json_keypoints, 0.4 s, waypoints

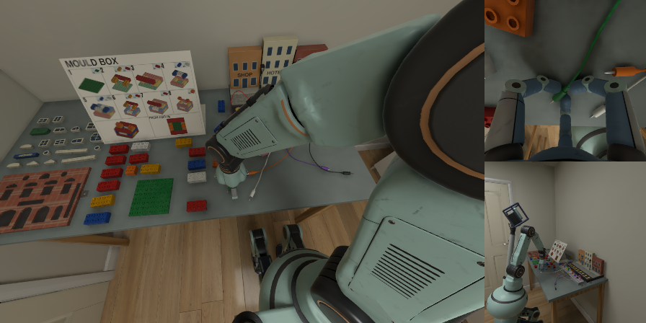R 272 209 -1, 0 0 -100, -46 -89 1, 16, tips 0 -16 132, 14 8 132, -14 8 132. Base. Camera 51 202 553, 49 -6 -87, -12 -99 0
{"arm": {"points": [272.9, 209.5, 118.9, 280.4, 224.8, -1.2, 264.1, 193.0, -1.0], "thumb": [0.0, -15.7, 132.0], "index": [13.6, 8.0, 132.2], "middle": [-13.7, 8.3, 132.2]}, "base": [0.0, 0.0, 0.000]}

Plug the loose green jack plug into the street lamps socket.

{"arm": {"points": [272.7, 209.2, 123.1, 276.6, 217.3, 3.1, 267.4, 199.5, 3.2], "thumb": [0.0, -11.0, 130.0], "index": [7.0, 4.0, 128.1], "middle": [-7.2, 3.8, 128.2]}, "base": [0.0, 0.2, 0.000]}
